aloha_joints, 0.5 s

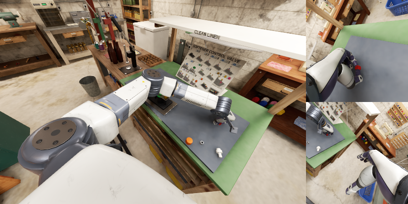R joints 72 111 -23 139 -68 86 -141, 290 -346 1195, 0 0 -100, 100 0 0, 96, tips 15 -12 123, 21 106 124, 4 106 125, -13 107 122, -28 104 102. L joints 81 12 -99 81 52 -51 37, 611 -73 869, 11 13 -99, -72 70 0, 4, tips 18 -33 106, 19 -58 109, 7 -44 70, -10 -41 62, -21 -40 56. Torso joints 691. Base. Head 37 47. Camera 114 48 1402, 54 41 -73, 60 -80 0
[1.405, 0.206, -1.723, 1.415, 0.914, -0.894, 0.641, 0.04, 0.018, -0.033, 0.106, 0.019, -0.058, 0.109, 0.007, -0.044, 0.070, -0.010, -0.041, 0.062, -0.021, -0.040, 0.056, 1.262, 1.932, -0.397, 2.435, -1.193, 1.506, -2.468, 1.00, 0.015, -0.012, 0.123, 0.021, 0.106, 0.124, 0.004, 0.106, 0.125, -0.013, 0.107, 0.122, -0.028, 0.104, 0.102, 0.691, 0.000, 0.000, 0.000, 0.646, 0.820]

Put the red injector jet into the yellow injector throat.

[1.509, 0.478, -1.709, 1.729, 0.873, -1.097, 0.904, 0.01, 0.018, -0.034, 0.105, 0.019, -0.054, 0.106, 0.007, -0.044, 0.066, -0.010, -0.042, 0.059, -0.021, -0.041, 0.054, 1.261, 1.930, -0.393, 2.432, -1.192, 1.509, -2.468, 1.00, 0.015, -0.012, 0.123, 0.021, 0.106, 0.124, 0.004, 0.106, 0.125, -0.013, 0.107, 0.122, -0.028, 0.104, 0.102, 0.690, 0.000, 0.000, 0.000, 0.645, 0.820]
